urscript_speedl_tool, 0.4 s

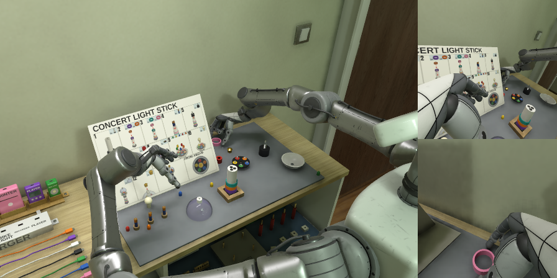R 59 958 1308, -37 87 -34, -68 0 73, 33, tips 13 16 134, 16 85 135, 7 47 80, -11 43 71. L -82 770 892, 69 71 16, 22 1 -98, 104, tips 9 10 133, 25 -112 135, 6 -113 135, -11 -113 131. Base. Camera 986, 2 59 81, 100 -3 0

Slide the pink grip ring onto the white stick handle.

speedl(in_tool([0.000, 0.000, 0.000, 0.00, 0.00, 0.00]), a=5) # right
rq_move(190) # right
set_thumb([0.002, 0.012, 0.000]) # right
set_index([0.000, -0.017, 0.000]) # right
set_middle([0.000, 0.000, 0.000]) # right
set_ring([0.000, 0.000, 0.000]) # right
speedl(in_tool([0.000, 0.000, 0.000, 0.00, 0.00, 0.00]), a=5) # left
rq_move(0) # left
set_thumb([0.000, 0.000, 0.000]) # left
set_index([0.000, 0.000, 0.000]) # left
set_middle([0.000, 0.000, 0.000]) # left
set_ring([0.000, 0.000, 0.000]) # left
set_base([0.000, 0.000, 0.000])
